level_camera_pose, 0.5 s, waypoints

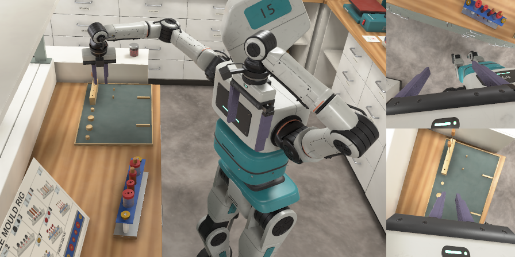R -321 975 1608, -5 96 27, 98 -1 22, 30. L 191 715 957, 0 100 0, -47 0 88, 128. Base. Camera 1169, 4 60 80, 100 -7 0
R420744652495596527598499522030 L548679489500600500453500588128 B500500500

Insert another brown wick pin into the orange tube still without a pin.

R403751696491595530596500530030
